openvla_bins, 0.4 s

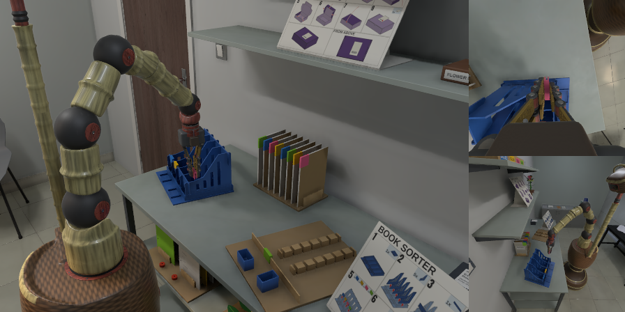R -159 60 1630, 2 90 44, -93 18 -33, 9. Base. Camera 917, -1 -90 -44

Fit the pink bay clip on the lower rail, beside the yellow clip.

91 105 189 128 126 129 0 128 128 128
